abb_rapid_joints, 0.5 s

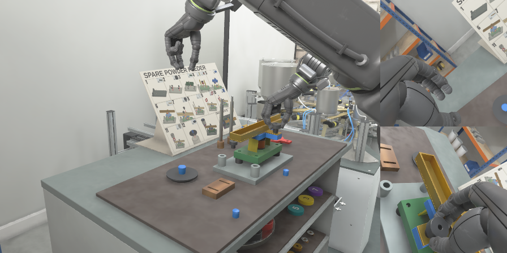R joints 122 57 -127 136 63 -43 54, 426 -127 140, 3 3 -100, 80 60 4, 18, tips 11 24 104, 21 55 105, 5 53 104, -8 34 49, -18 33 44. L joints 135 39 -114 105 91 -71 64, 534 138 321, 0 0 -100, -100 0 0, 25, tips 13 -21 105, 20 -58 105, 5 -58 105, -8 -34 56, -18 -33 50. Torso joints 717. Base. Camera 29 688 397, 64 -71 -29, -75 -67 0
T_ROB_R: MoveAbsJ [122.0,57.1,-126.6,136.0,63.1,-43.1,54.2], vmax, fine, tool0;
T_ROB_R: g_MoveTo 17.5;
T_ROB_R: Set_thumb [10.9,24.3,103.9];
T_ROB_R: Set_index [20.7,55.3,105.2];
T_ROB_R: Set_middle [5.4,53.4,104.1];
T_ROB_R: Set_ring [-8.0,34.0,49.0];
T_ROB_R: Set_little [-17.7,33.4,43.9];
T_ROB_L: MoveAbsJ [134.8,39.4,-113.6,104.8,91.3,-70.5,63.9], vmax, fine, tool0;
T_ROB_L: g_MoveTo 24.7;
T_ROB_L: Set_thumb [12.9,-20.6,104.6];
T_ROB_L: Set_index [19.7,-57.9,104.9];
T_ROB_L: Set_middle [5.4,-58.0,105.3];
T_ROB_L: Set_ring [-8.0,-34.0,55.9];
T_ROB_L: Set_little [-17.7,-33.1,50.4];
Set_torso [717.1];
Set_base [0.0,0.0,0.0];

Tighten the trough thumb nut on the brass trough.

T_ROB_R: MoveAbsJ [117.7,51.6,-120.8,140.4,51.4,-63.2,87.0], vmax, fine, tool0;
T_ROB_R: g_MoveTo 2.6;
T_ROB_R: Set_thumb [17.0,46.8,94.8];
T_ROB_R: Set_index [17.7,40.8,100.2];
T_ROB_R: Set_middle [4.6,44.2,100.2];
T_ROB_R: Set_ring [-8.0,35.0,47.7];
T_ROB_R: Set_little [-17.8,35.0,42.8];
T_ROB_L: MoveAbsJ [134.8,39.5,-113.6,104.9,91.2,-70.5,64.0], vmax, fine, tool0;
T_ROB_L: g_MoveTo 25.1;
T_ROB_L: Set_thumb [13.1,-19.7,104.5];
T_ROB_L: Set_index [20.2,-57.6,105.4];
T_ROB_L: Set_middle [5.4,-57.7,105.3];
T_ROB_L: Set_ring [-8.0,-34.0,56.0];
T_ROB_L: Set_little [-17.6,-33.1,50.5];
Set_base [0.0,-0.1,0.0];
